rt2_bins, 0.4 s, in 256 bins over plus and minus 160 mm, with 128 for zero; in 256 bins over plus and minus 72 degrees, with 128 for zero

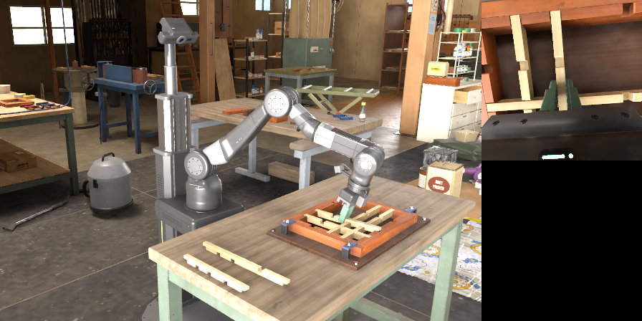R 640 163 45, -31 -3 -95, -11 99 0, 13. Base. Camera 1544 -1032 670, -74 61 -28, 63 77 1

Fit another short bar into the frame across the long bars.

0 127 129 125 128 129 128 255 128 128 128
